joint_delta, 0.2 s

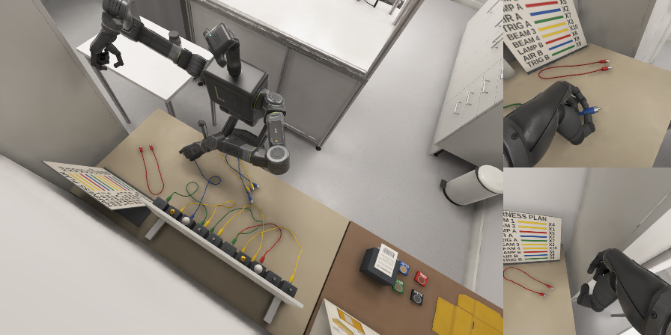R joints 155 60 -87 97 -88 111 -107, 425 -336 402, 16 23 -96, 82 -57 0, 13, tips 17 27 106, 17 66 108, 6 44 74, -10 40 66, -21 39 59. L joints 112 34 -109 125 -125 35 -85, 407 -51 31, -24 -47 -85, -89 45 0, 1, tips 18 -34 106, 19 -57 108, 7 -43 64, -10 -41 57, -21 -41 52. Torso joints 173. Base. Camera 819 459 1105, -42 -15 -89, -51 86 9

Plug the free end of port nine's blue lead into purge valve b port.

R500500500500500500500499t500500500i500500500m500500500r500500500l500500500 L502500500499504499498499t500492496i501509495m500498499r499499498l500499499 B500500500
